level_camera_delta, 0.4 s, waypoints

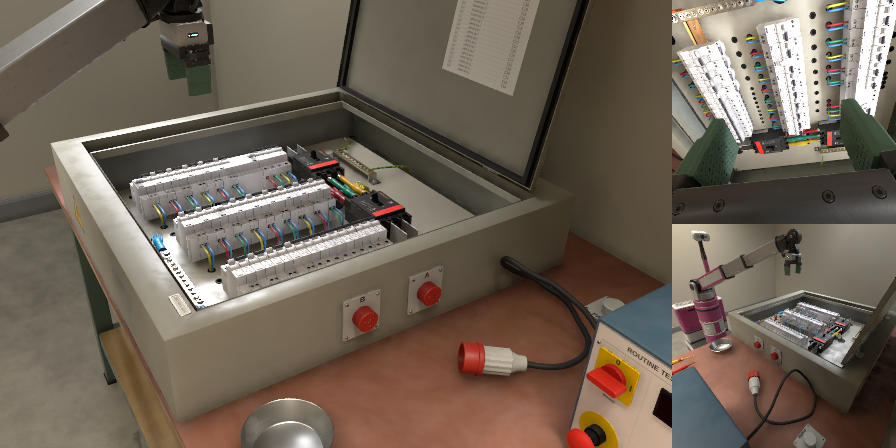R -256 350 1095, 0 100 0, -52 0 85, 94. Camera 694, 0 51 86, 100 0 0

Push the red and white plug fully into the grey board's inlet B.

R616524445507450493500
